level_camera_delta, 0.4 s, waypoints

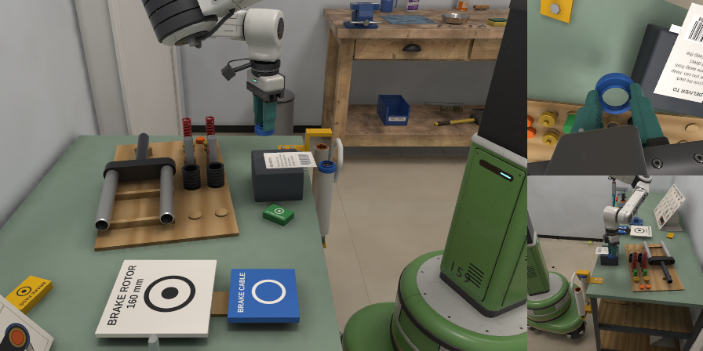R 4 428 1015, 0 100 0, 48 0 -88, 33. Base. Camera 558, 0 49 87, 100 0 0

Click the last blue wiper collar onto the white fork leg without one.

R607502609500536499491 B500500500
